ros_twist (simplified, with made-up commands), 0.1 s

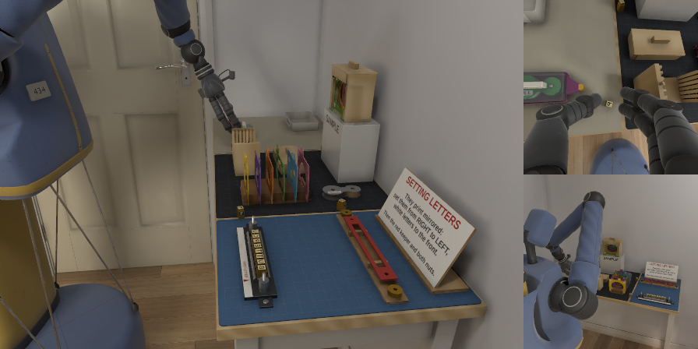R 610 258 91, 48 -5 -88, 7 -99 9, 29, tips 0 -26 176, 15 25 178, -15 25 178. Base. Camera 792 -1012 481, -6 91 -41, 100 7 0

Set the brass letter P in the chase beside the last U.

twist: {linear: {x: 0.001, y: 0.000, z: -0.063}, angular: {x: -0.36, y: -0.23, z: 0.56}}
gripper: {position: 0.029}
thumb: {thumb_x: 0.000, thumb_y: 0.000, thumb_z: 0.000}
index: {index_x: 0.000, index_y: 0.000, index_z: 0.000}
middle: {middle_x: 0.000, middle_y: 0.000, middle_z: 0.000}
cmd_vel: {linear: {x: 0.000, y: 0.000}, angular: {z: 0.00}}
